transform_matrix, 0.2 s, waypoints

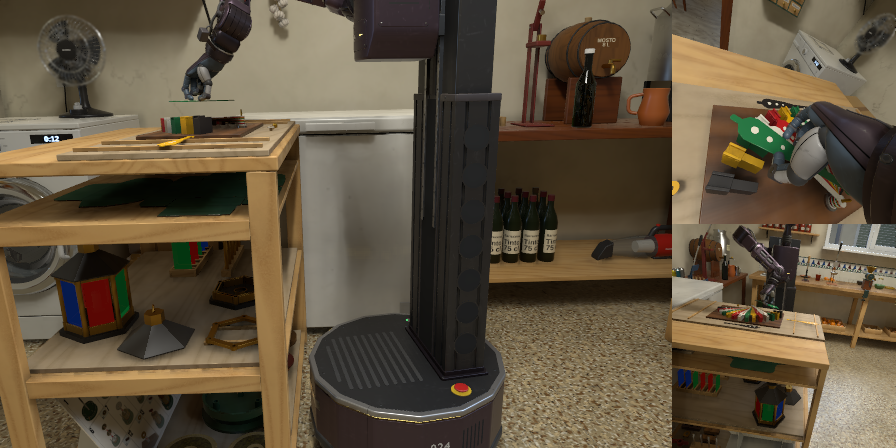R 494 -101 921, 16 14 -98, 68 -74 0, 12, tips 14 21 91, 15 55 91, 6 37 57, -8 35 51, -18 34 47. Base. Camera 395 1126 944, -18 -95 -27, -98 19 -2
matrix: 0.720 0.676 0.158 0.494 0.660 -0.737 0.144 -0.101 0.214 0.001 -0.977 0.921; gripper: 0.012; thumb: 0.014 0.021 0.091; index: 0.015 0.055 0.091; middle: 0.006 0.037 0.057; ring: -0.008 0.035 0.051; little: -0.018 0.034 0.047
base: 0.000 0.000 0.000

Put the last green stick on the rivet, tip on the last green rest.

matrix: 0.770 0.616 0.166 0.480 0.603 -0.788 0.124 -0.125 0.207 0.005 -0.978 0.913; gripper: 0.010; thumb: 0.014 0.022 0.090; index: 0.015 0.053 0.091
